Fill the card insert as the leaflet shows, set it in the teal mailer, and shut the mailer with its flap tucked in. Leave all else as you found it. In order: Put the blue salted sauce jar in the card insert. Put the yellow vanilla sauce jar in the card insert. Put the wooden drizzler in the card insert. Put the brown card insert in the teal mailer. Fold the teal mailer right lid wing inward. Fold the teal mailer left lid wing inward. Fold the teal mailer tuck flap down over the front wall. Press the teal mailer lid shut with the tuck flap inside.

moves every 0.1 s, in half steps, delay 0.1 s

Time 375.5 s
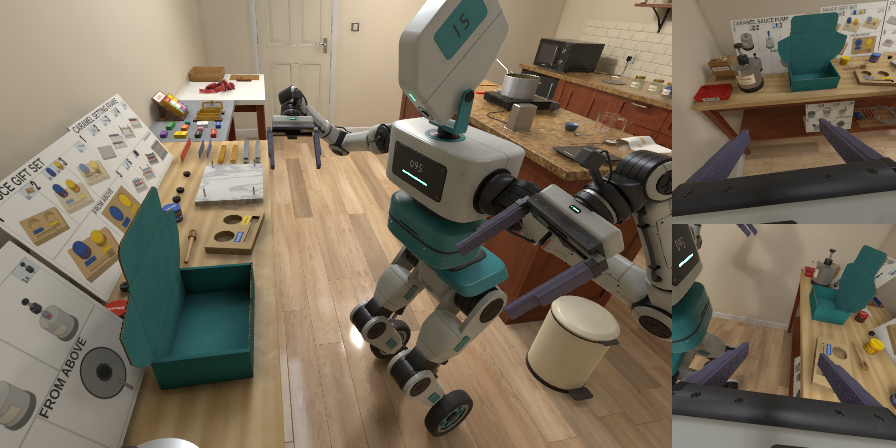C532 R474610500513557419402496481128e511621588 L559590355423563487480495598128e652611361

hold
R500496500 L500496500
R500486500e500486500 L500486500e500486500
R500472500e500472500 L500472500e501472501
R500462500e500462500 L500462500e500462500
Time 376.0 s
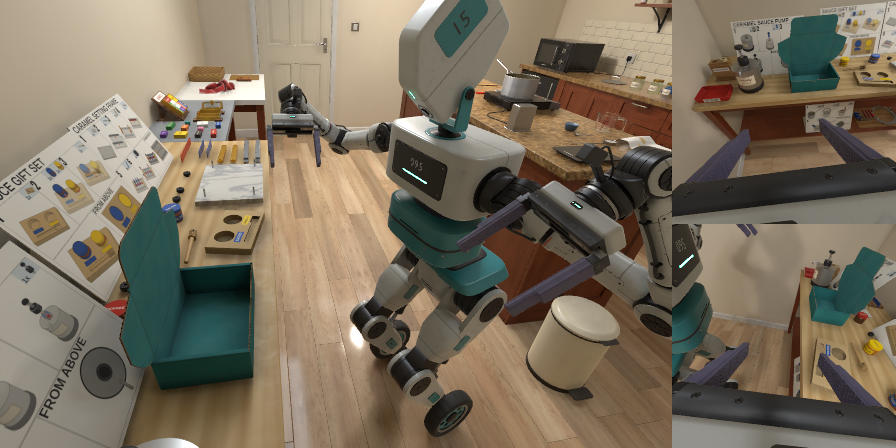C532 R474606500513557419402496481128e511617588 L559587355423562487480495598128e651608361

R500454500e499454501 L500452500e496454496
R500450500e499450501 L500450500e496452496
R500452500e499454501 L500454500e499454499
R500458500e500460500 L500458500e500458500
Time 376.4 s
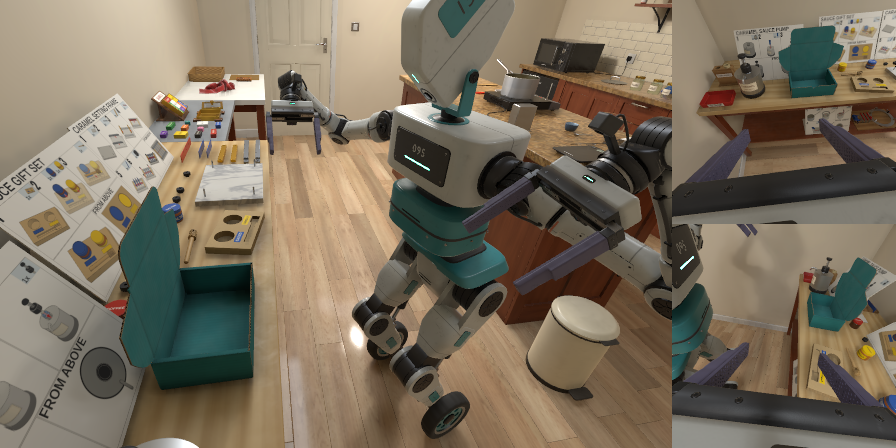C532 R474595500513557419402496481128e510607589 L559576355423563487480495598128e651597360

R500462500e500462500 L500460500e500460500
R500462500e500462500 L500462500e500462500
R500462500e500462500 L500462500e500462500
R500462500e500464500 L500464500e501462501
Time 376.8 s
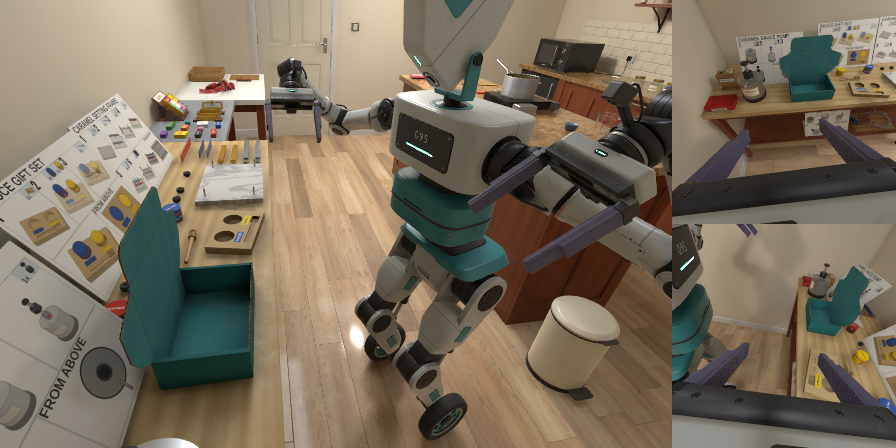C532 R474586500513557419402496481128e510598589 L559567355423563487480495598128e651589360

R500466500e501466499 L500466500e501466501
R500464500e501464499 L500464500e501464501
R500462500e500460500 L500460500e500460500
R500466500e501464499 L500464500e501464501
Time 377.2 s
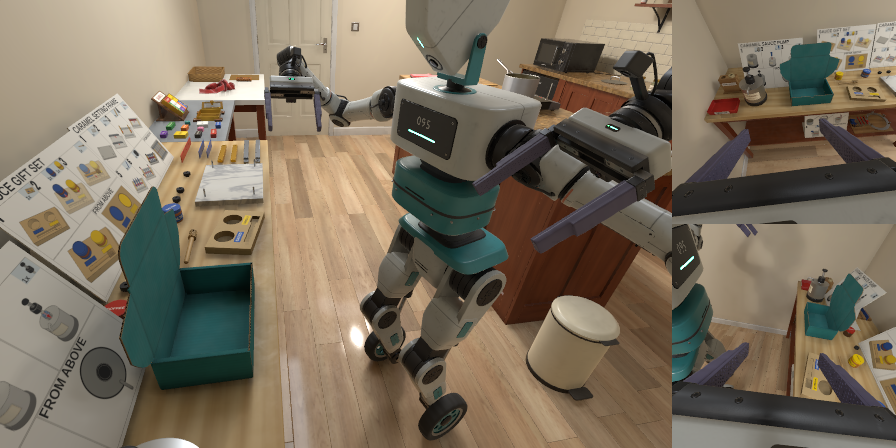C532 R474579500513557419402497481128e510592589 L559560355423563487480495598128e651582360

R500476500e504474499 L500476500e504474507
R500490500 L500490500e503486506
hold
hold
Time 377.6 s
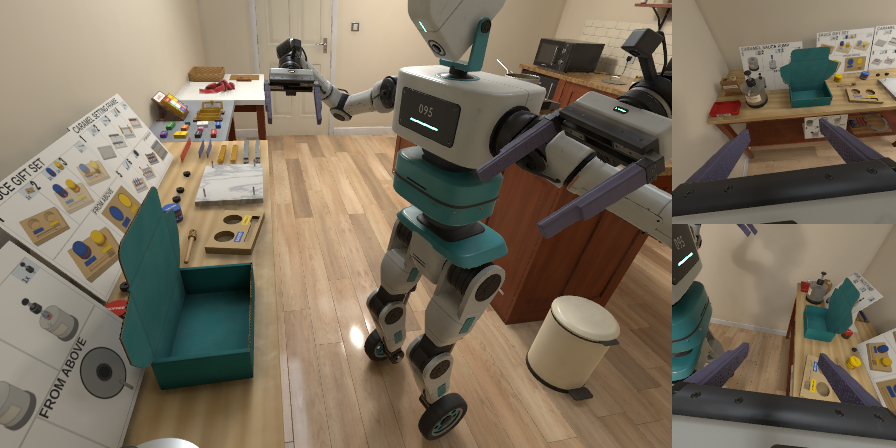C532 R474575500513557419402496481128e511586588 L559556355423563487480495598128e652577361

hold
hold
R500498500
B500500507
B500500520
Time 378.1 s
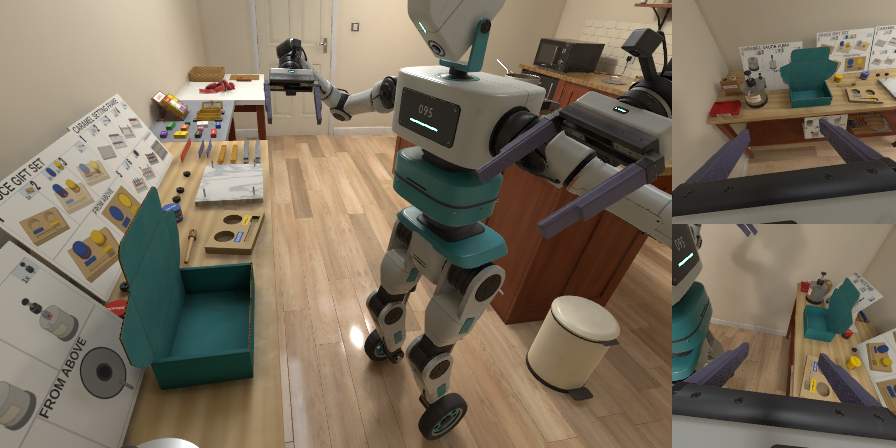C532 R474575500514557419402496481128e510586588 L560556355423563487479495598128e652577361

L501500499 B500500534
B500500547
R500500497 B500500557
L503500500 B500500565
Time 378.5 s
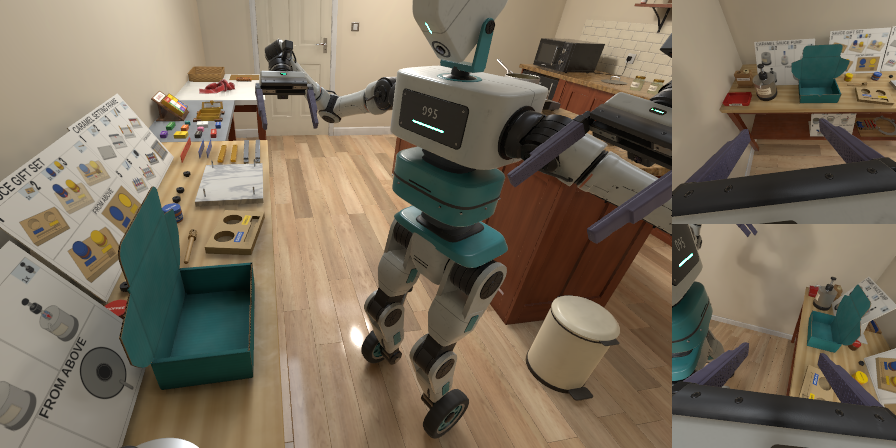C532 R472575486523557421405497469128e500586580 L574556352425563478468495595128e663577368

B500500569
B500500570
B500500567
B500500562
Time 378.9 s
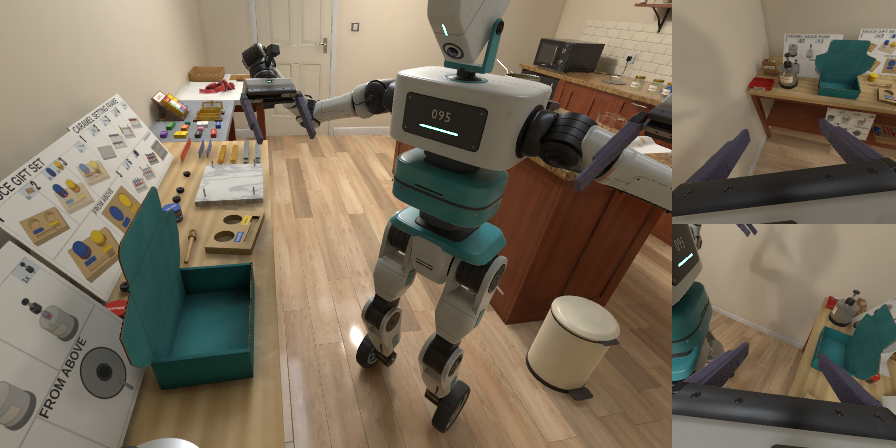C532 R473575461540557428414497450128e481586560 L602556352431562463448495586128e684577386

B500500553
B500500542
L497500500 B500500529
B500500515
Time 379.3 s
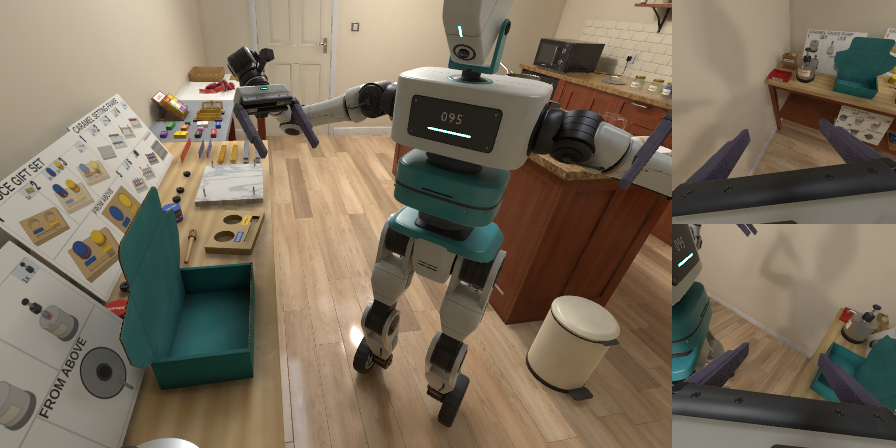C532 R478575443551557435423497437128e468586538 L622556356438562452435495576128e700577406

R500500503 L497500500 B504500504
B515500499
B530500499
B543500500
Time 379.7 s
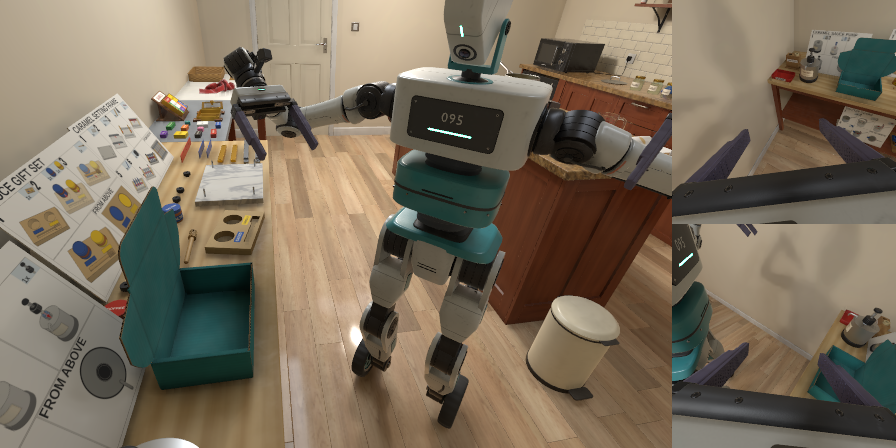C532 R474575438551557435423496436128e464586532 L619555352439562451435495576128e697577401

B552500501
R499500499 B556500500
B556500500
B552500500
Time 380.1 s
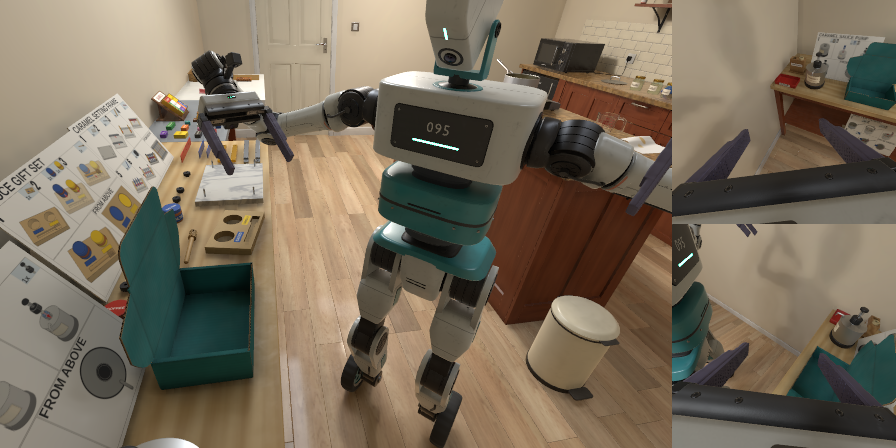C532 R460575417551557435423497436128e450586512 L605556331439563452435495576128e683577381

B545500500
B534500500
B520500500
L503498503 B506500499
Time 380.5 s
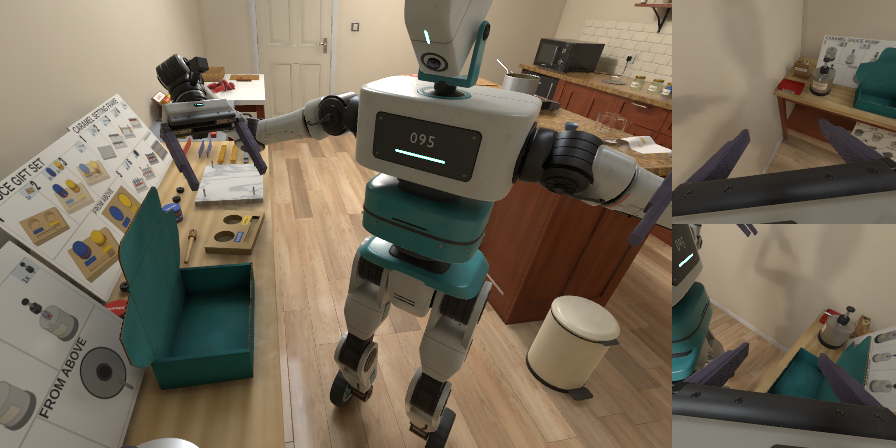C532 R452575404551557436423497436128e442586500 L596556317439563452435495576128e676577369

B499500492
B498500480
L497500500 B500500468
R497502500 B501500457
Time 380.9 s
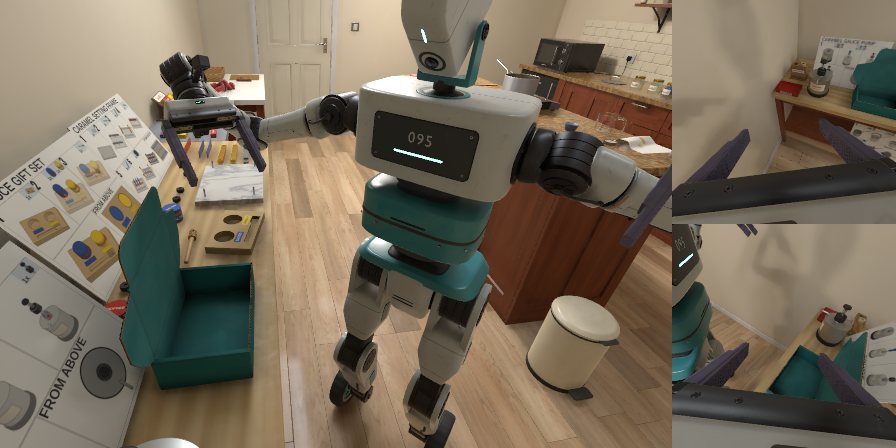C532 R450575410547557433420496441128e445586506 L590556316436563455439495579128e670577361

B501500447
B500500439
B500500433
R499500501 L499500499 B500500428
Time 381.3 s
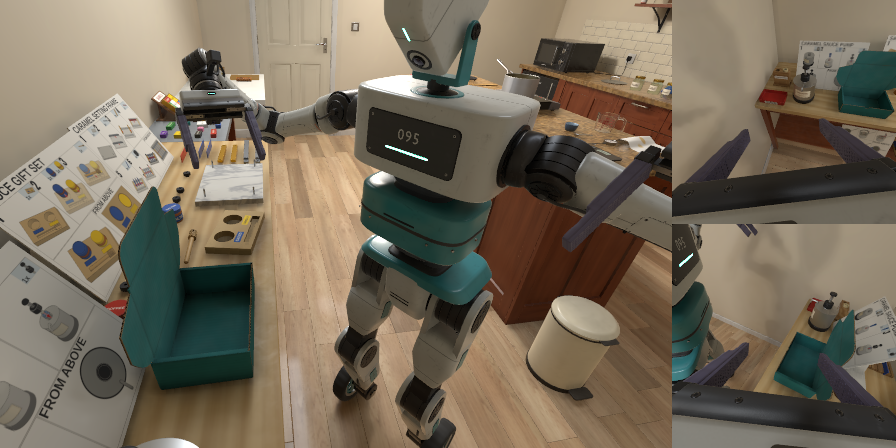C532 R447575429536557426411496454128e455586520 L569556313430563466453495588128e659577348

B501500426
L499500501 B501500427
B500500429
B499500433
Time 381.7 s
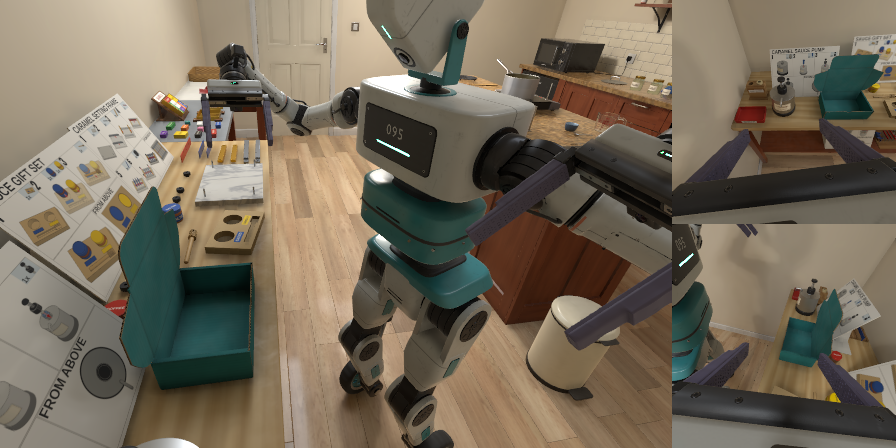C532 R447575458516557419402496478128e481586547 L536556315424563485476495597128e629576324

B500500439
R501500499 B500500447
L500500497 B500500456
B500500467
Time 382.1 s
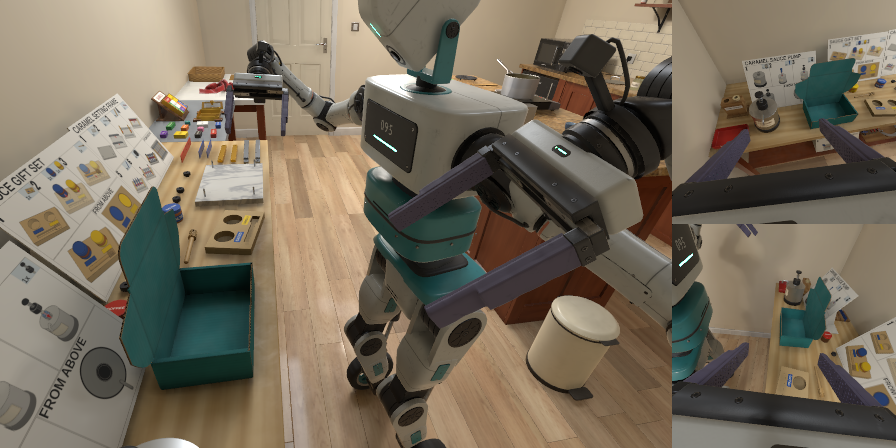C532 R452575477502557418400496495128e501586559 L516556321422563498493495600128e609576314

L503500500 B500500479
R500500497
L501500499
hold
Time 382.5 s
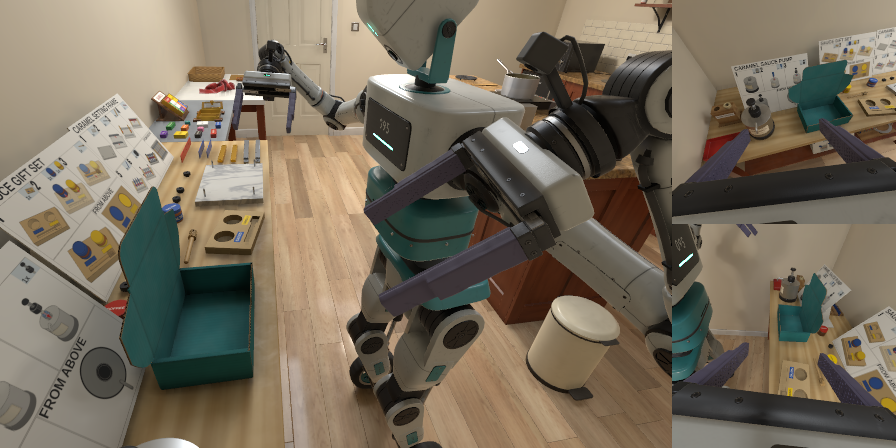C532 R454575481499557418400496499128e505586561 L512556323422563501497495600128e604577313

hold
hold
R480514500503508497497
R459530499507518496491
R442544499508526494500
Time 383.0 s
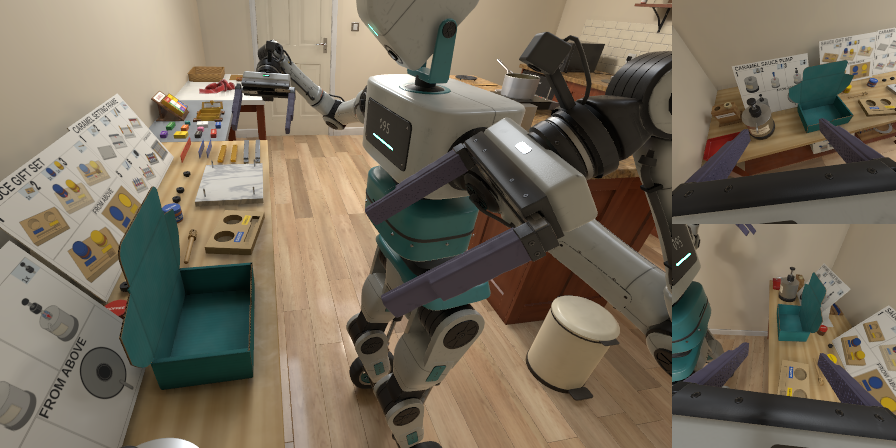C532 R450577481496558419400498503128e505585562 L512556323422563501497495600128e604577313

R431552500510530493486
R426556501510532493500
R426556501511532494494
R425556500511534494500
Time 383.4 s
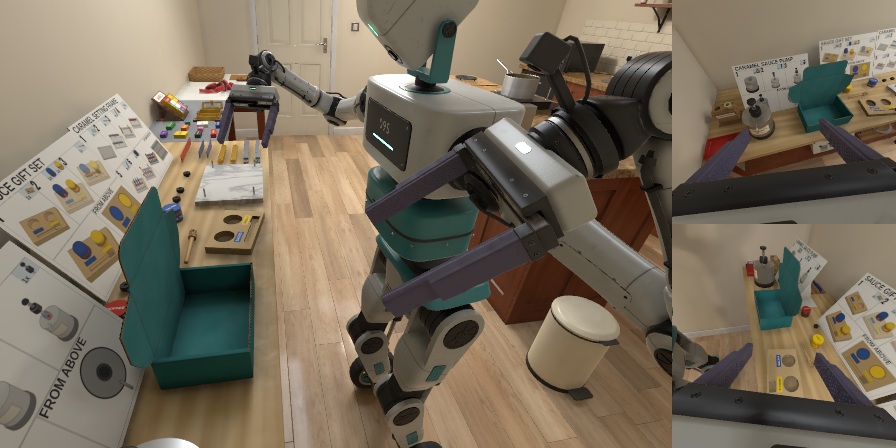C532 R435589481483565426403503525108e504581563 L512556323422563501497495600128e604577313

R424554501510534493495
R425554503510534493500
R425554505511534494494e467502485
R425554503511534494500e456538468
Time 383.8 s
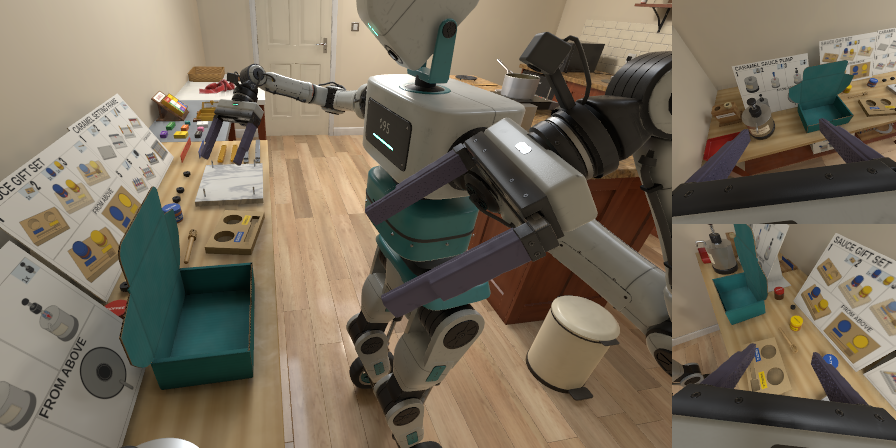C532 R419601482470572438413505549097e499575562 L512556323422563501497495600128e604577313

R426556501510532493495
R426554501511532494500
R428554503511534494494
R428554503511534494500
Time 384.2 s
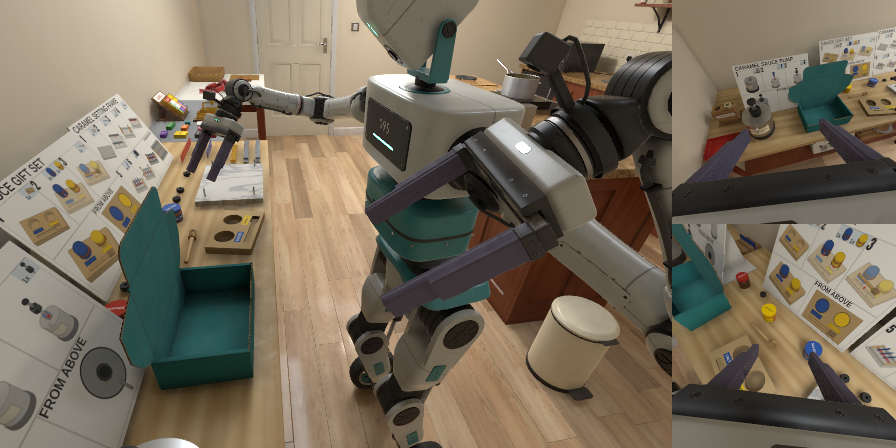C532 R403614482460579452428505569086e488584553 L512556323422563501497495600128e604577313

R428556503513534493495
R431554502513534493500
R434552502510532493497
R445542502507526496500
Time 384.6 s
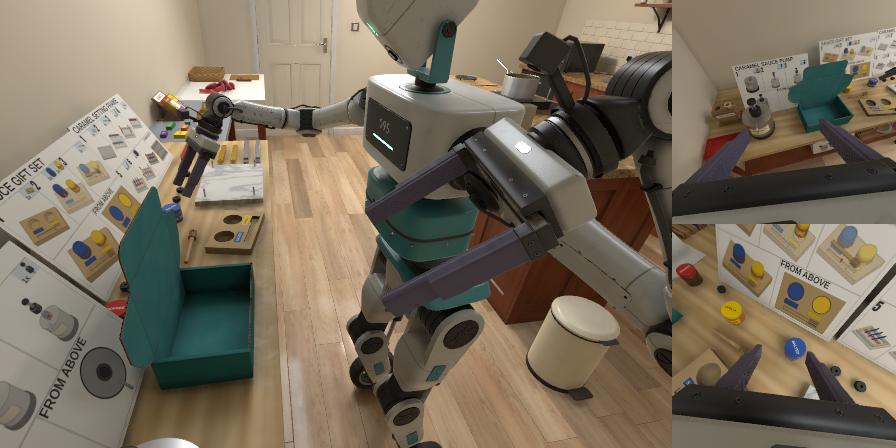C532 R387626483456585470447503585078e477590539 L512556323422563501497495600128e604577313

R460530501507518498500
R480514500506510500500
R494504500
hold
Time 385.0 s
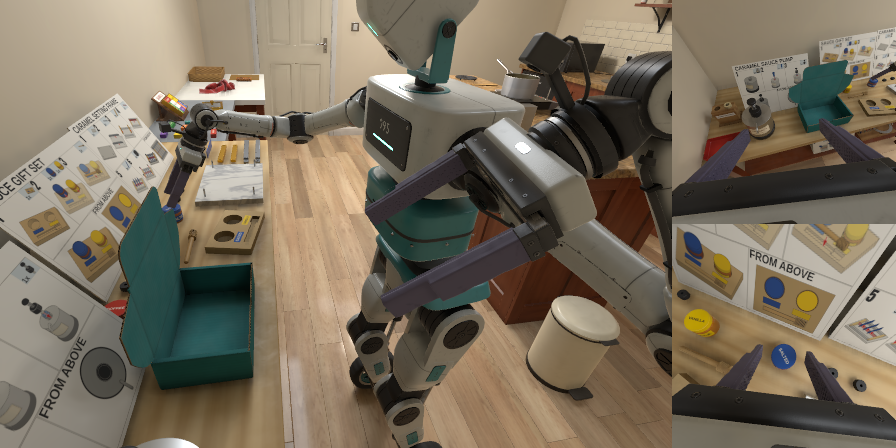C532 R380632483455587479457500591078e474591534 L512556323422563501497495600128e604577313

hold
R497520500
R497538500
R497544500499500499500
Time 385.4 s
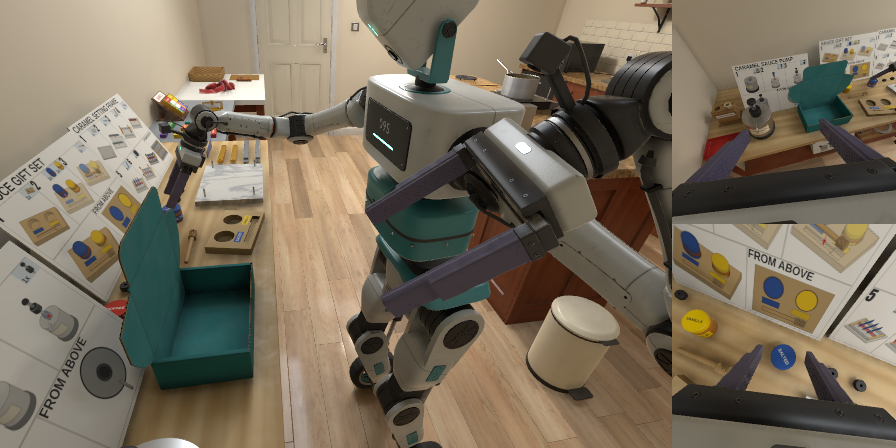C532 R380635483455587479458500591078e475592534 L512556323422563501497495600128e604577313

R497540500
R499524499
hold
R500500500
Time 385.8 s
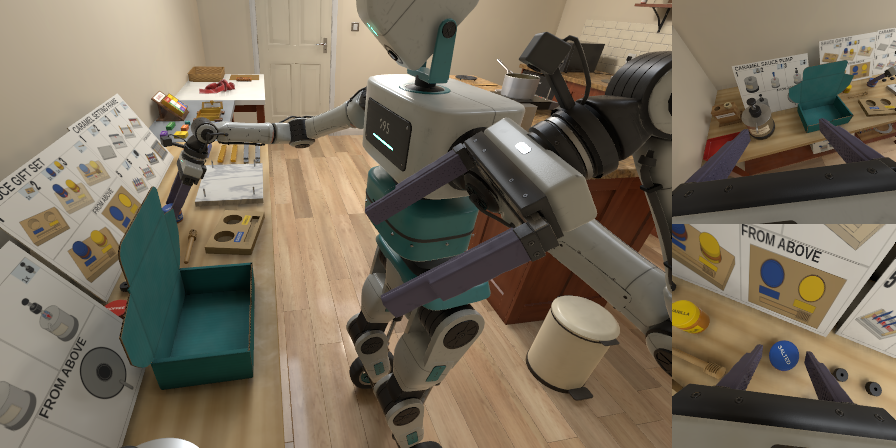C532 R380642483455587479458500591078e475594533 L512556323422563501497495600128e604577313

R500500500500500500460
R500500500500500500460
R500500500500500500460
hold
R500500500500500500460
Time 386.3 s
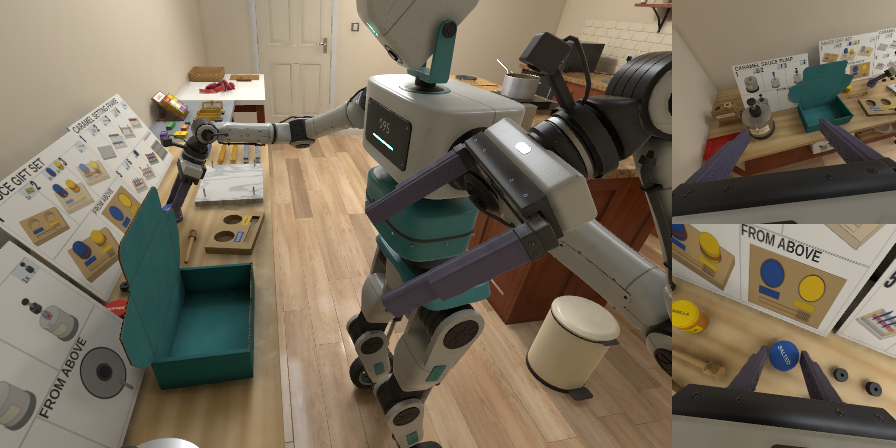C532 R380642483455587479458500591052e475594533 L512556323422563501497495600128e604577313

R500500500500500500490
R500500500500500500490
R500500500500500500490
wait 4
R500474500
R503448497
R517430488499498501500
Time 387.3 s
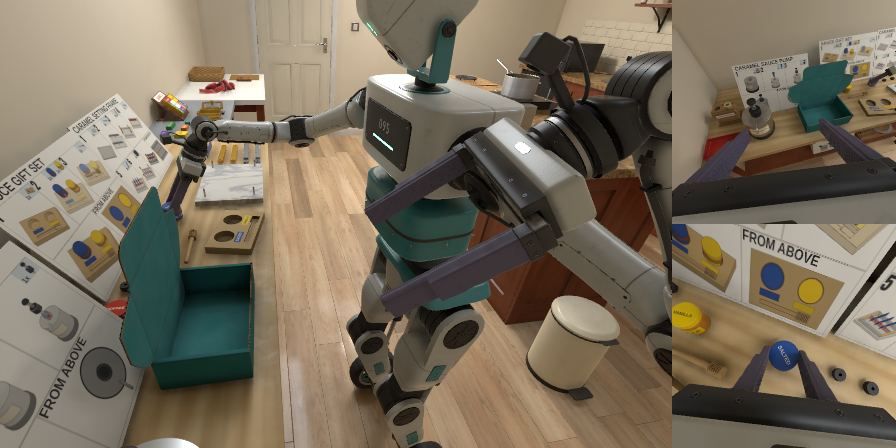C532 R380636483455587479458500591051e474592534 L512556323422563501497495600128e604577313

R538428478499494501500
R559444465500490500500
R576466454501488499500
R584484451501486499500
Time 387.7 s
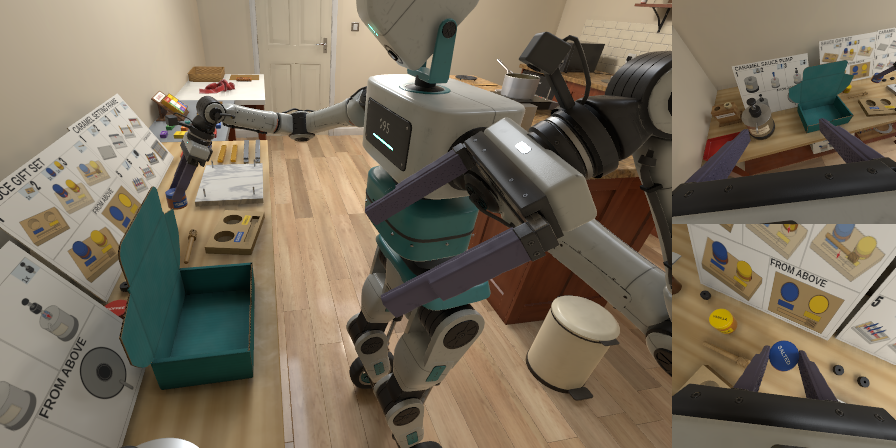C532 R392624476456586476452500588051e476590538 L512556323422563501497495600128e604577313

R585494449499486499500e517510514
R585506449499486499500e519516510
R585518449499486499500
R583526449499486499500
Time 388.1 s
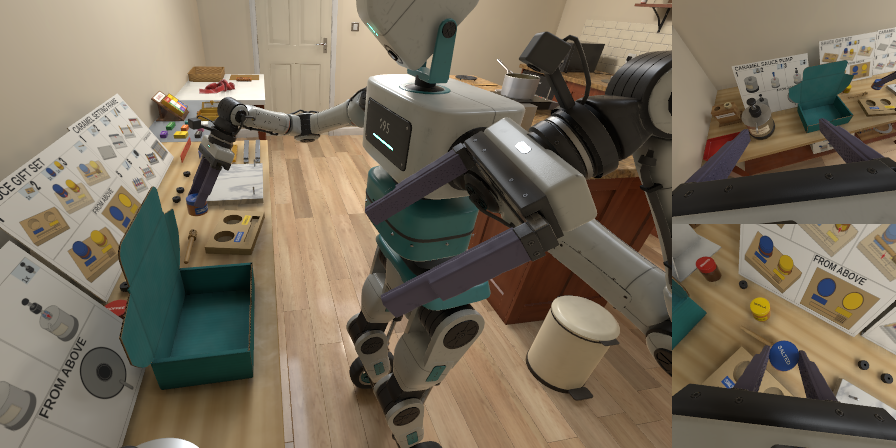C532 R411625464458586471443500582051e480592541 L512556323422563501497495600128e604577313

R577530452500486497500
R563526461500488497500
R546520472500492500500
R525510485
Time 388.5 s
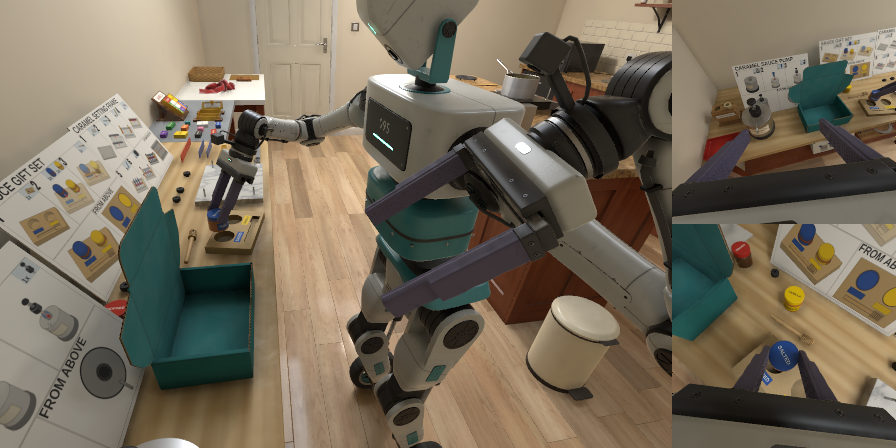C532 R424630456461587468437500577051e483595541 L512556323422563501497495600128e604577313

hold
hold
hold
R499514501
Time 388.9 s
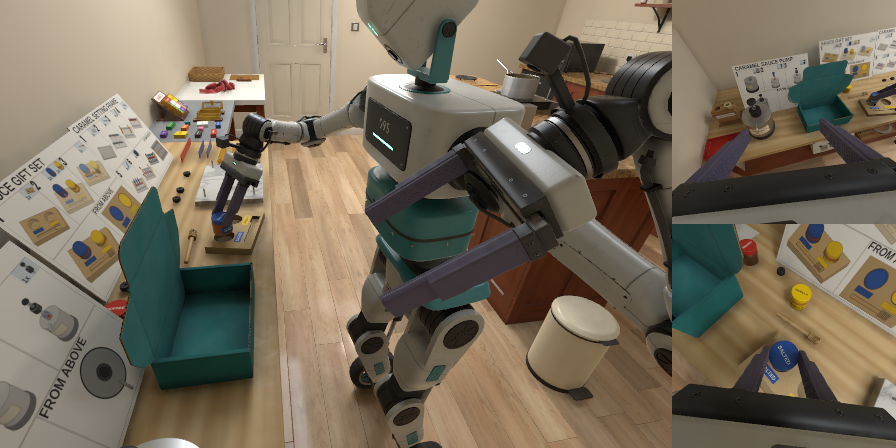C532 R426631455462587468436500577051e483596541 L512556323422563501497495600128e604577313

R497530503
R499534501
R501528501
R500524500
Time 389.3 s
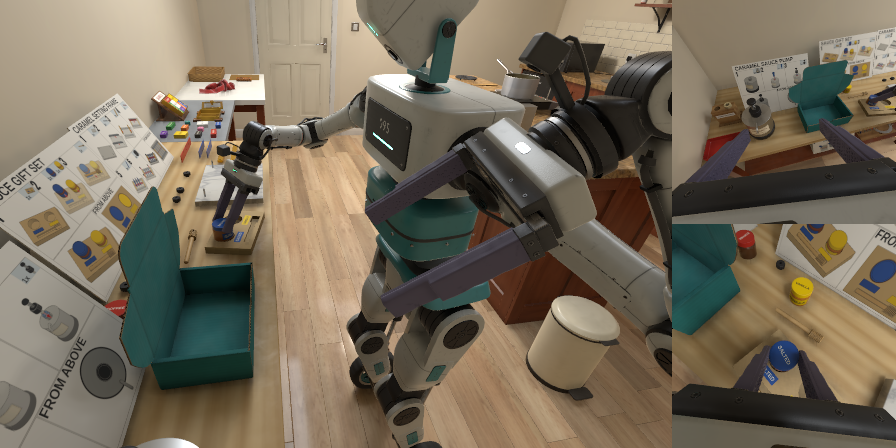C532 R425638456461586468436500577051e485598542 L512556323422563501497495600128e604577313

R500524500500500500519
R500516500
hold
hold
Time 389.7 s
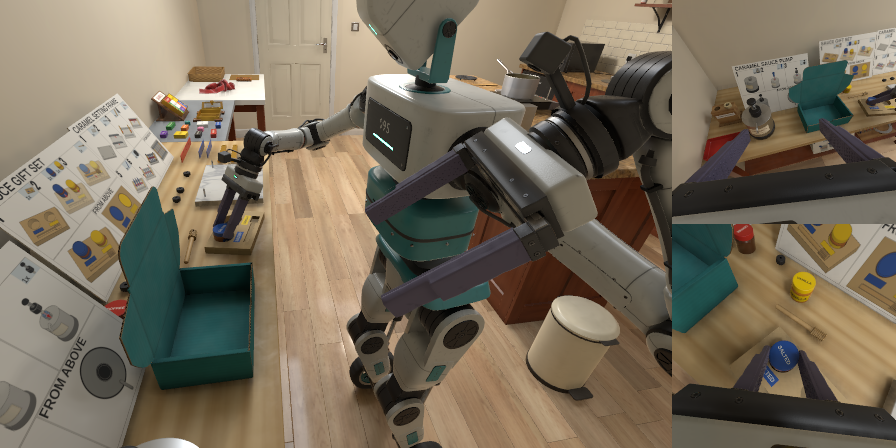C532 R425641456461586467436500577051e486599542 L512556323422563501497495600128e604577313

hold
hold
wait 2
R499476499
R494456494
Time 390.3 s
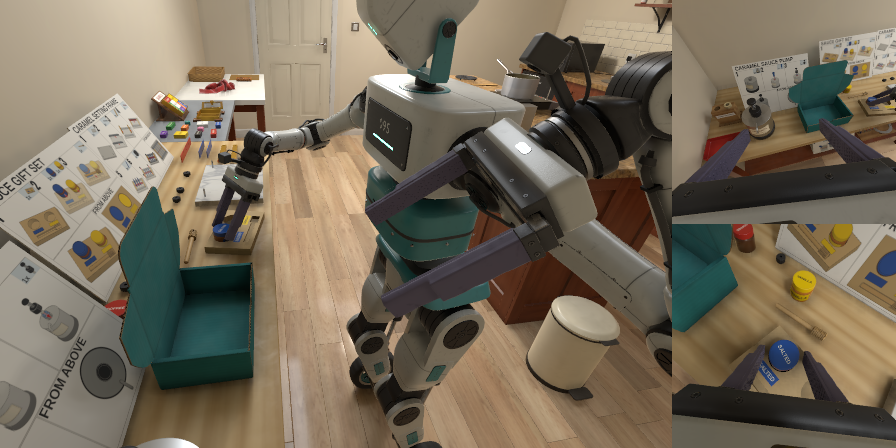C532 R425641456461586468436500577070e487599542 L512556323422563501497495600128e604577313

R474456483
R453466468500500500503
R434482459
R426494456500500500505
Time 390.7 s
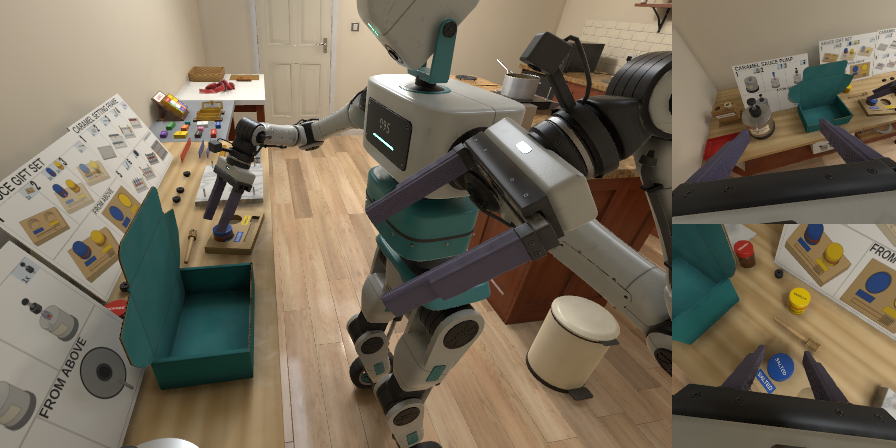C532 R418632451461586467436500577071e478598533 L512556323422563501497495600128e604577313

R423498453500500500500
R423500453
R423500453
R427500454501500501503
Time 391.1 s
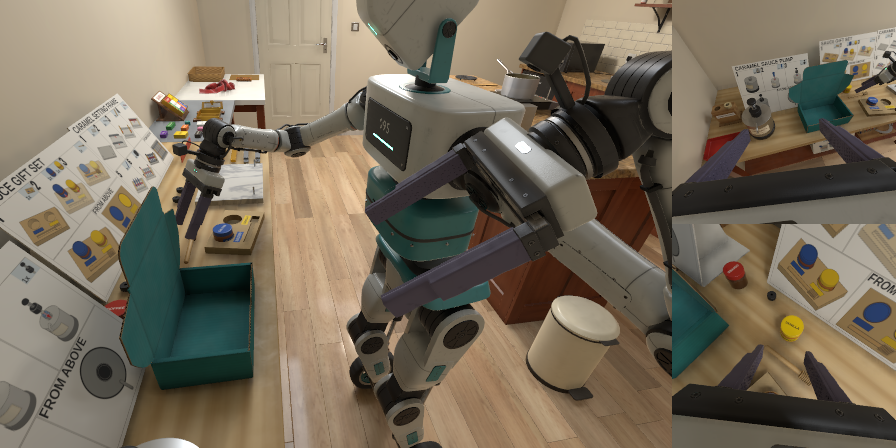C532 R401632440463587468436501577075e468596517 L512556323422563501497495600128e604577313

R440498464
R457500475
R477500489
hold
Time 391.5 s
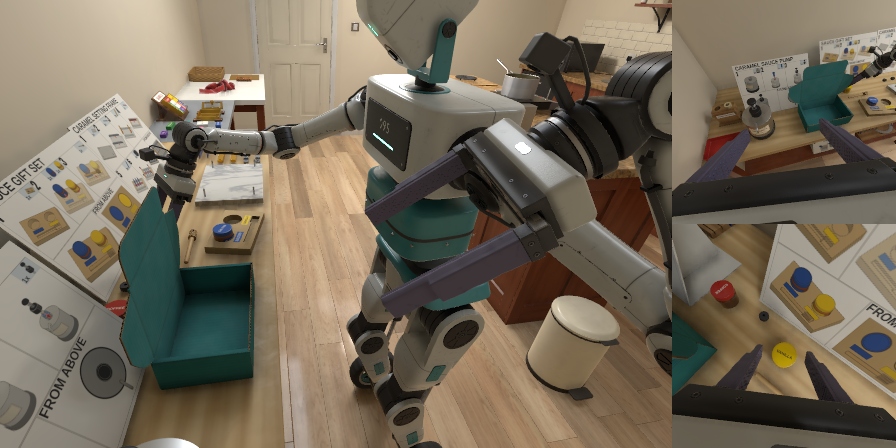C532 R389632433463587468436500576078e464593507 L512556323422563501497495600128e604577313

R499500501499500501500
hold
R500504500
R500520500
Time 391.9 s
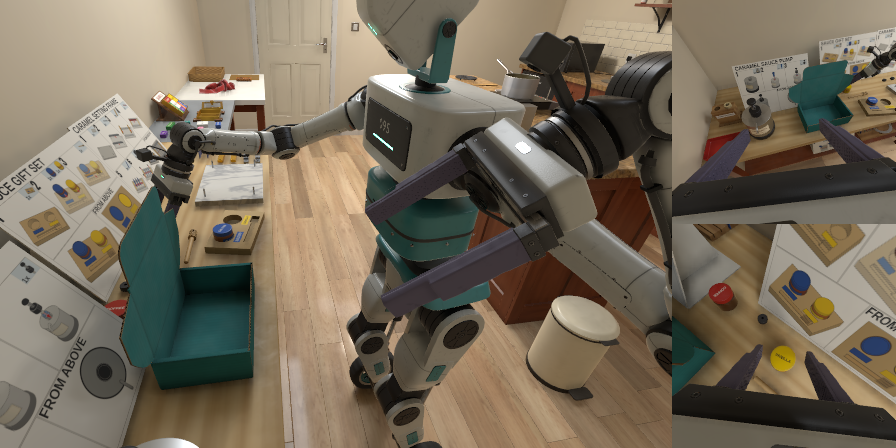C532 R389632433462587468436500576078e464593508 L512556323422563501497495600128e604577313

R501538501
R501546501499500501500
R501542501
R501524501
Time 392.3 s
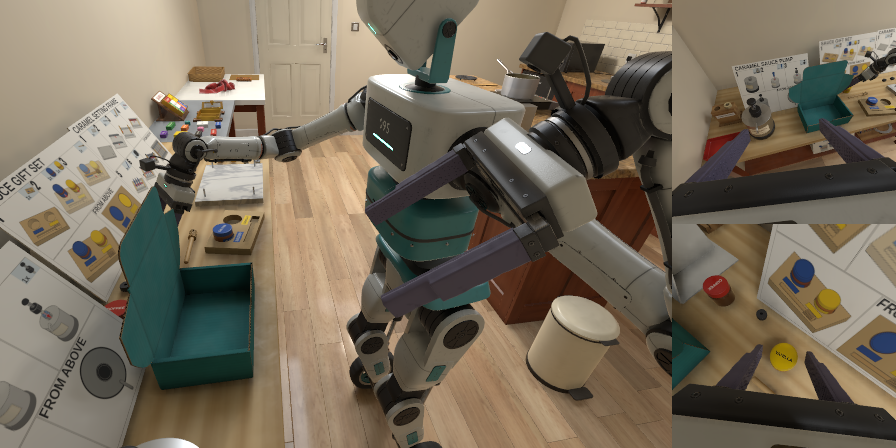C532 R389640433462586467436500577078e466597508 L512556323422563501497495600128e604577313

hold
R500500500
R500500500500500500460
R500500500500500500460
R500500500500500500460
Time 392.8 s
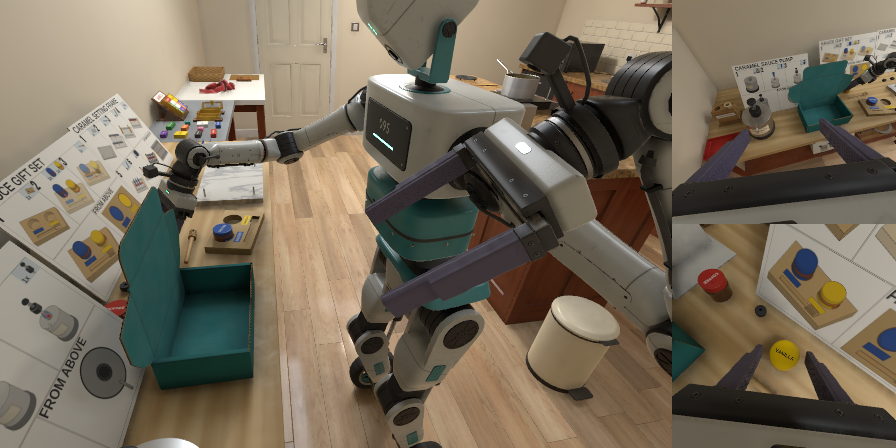C532 R389642433462586467436500577078e467598508 L512556323422563501497495600128e604577313

R500500500500500500460
R500500500500500500460
R500500500500500500490
R500500500501500501490
R500500500501500501490
